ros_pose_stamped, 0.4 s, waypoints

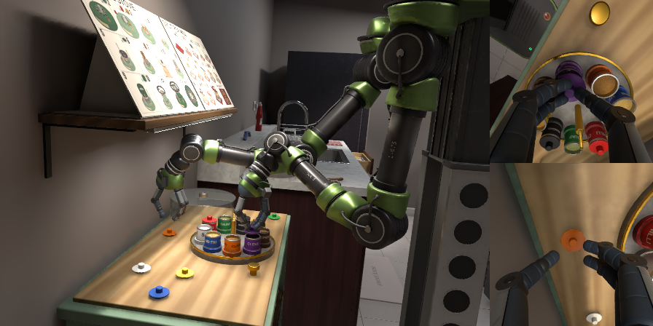R 708 -39 82, 0 0 -100, -100 9 0, 32, tips 0 -25 145, 12 24 146, -12 24 146. L 424 56 110, 0 0 -100, 86 51 0, 4, tips 0 12 145, 12 -8 146, -12 -11 146. Base. Camera 294 1088 477, 15 -97 -18, -99 -16 5
right_pose: {position: {x: 0.7076, y: -0.0393, z: 0.0816}, orientation: {x: -0.676, y: 0.737, z: -0.001, w: 0.000}}
right_gripper: {position: 0.0316}
right_thumb: {thumb_x: 0.0000, thumb_y: -0.0248, thumb_z: 0.1451}
right_index: {index_x: 0.0115, index_y: 0.0241, index_z: 0.1464}
right_middle: {middle_x: -0.0115, middle_y: 0.0236, middle_z: 0.1464}
left_pose: {position: {x: 0.4244, y: 0.0555, z: 0.1099}, orientation: {x: -0.493, y: -0.870, z: 0.002, w: 0.000}}
left_gripper: {position: 0.0044}
left_thumb: {thumb_x: 0.0000, thumb_y: 0.0123, thumb_z: 0.1451}
left_index: {index_x: 0.0115, index_y: -0.0077, index_z: 0.1459}
left_middle: {middle_x: -0.0115, middle_y: -0.0105, middle_z: 0.1460}
base: {forward: 0.0000, left: 0.0000, turn_left: 0.000}

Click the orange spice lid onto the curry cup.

right_pose: {position: {x: 0.7078, y: -0.0383, z: 0.0401}, orientation: {x: -0.676, y: 0.737, z: -0.001, w: 0.000}}
right_gripper: {position: 0.0178}
right_thumb: {thumb_x: 0.0000, thumb_y: -0.0178, thumb_z: 0.1451}
right_index: {index_x: 0.0115, index_y: 0.0172, index_z: 0.1463}
right_middle: {middle_x: -0.0115, middle_y: 0.0151, middle_z: 0.1464}
left_pose: {position: {x: 0.4214, y: 0.0567, z: 0.0947}, orientation: {x: -0.493, y: -0.870, z: 0.002, w: 0.000}}
left_gripper: {position: 0.0000}
left_thumb: {thumb_x: 0.0000, thumb_y: 0.0034, thumb_z: 0.1418}
left_index: {index_x: 0.0115, index_y: -0.0027, index_z: 0.1439}
left_middle: {middle_x: -0.0115, middle_y: -0.0018, middle_z: 0.1422}
base: {forward: -0.0001, left: 0.0001, turn_left: 0.000}
